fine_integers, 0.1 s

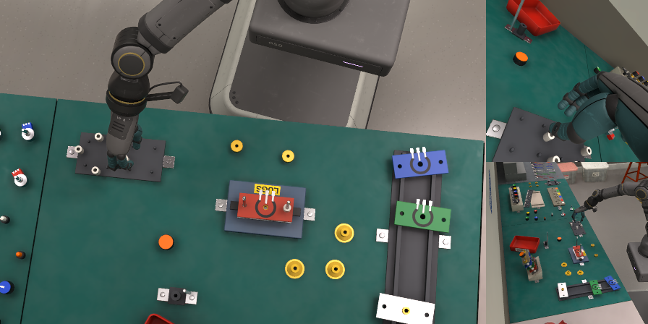R 486 -224 82, 8 7 -99, 98 -20 7, 20, tips 12 23 105, 18 56 105, 3 56 105. Base. Camera 703 50 1344, -20 -6 -98, -27 96 -1
48593,-22393,8246,-24211,-19891,-1687,2020,1239,2280,10456,1795,5562,10526,347,5557,10509,0,0,0

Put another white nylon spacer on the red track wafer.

48417,-25587,4923,-25790,-18177,-1463,2024,1248,2260,10459,1791,5507,10525,353,5611,10503,0,-5,0
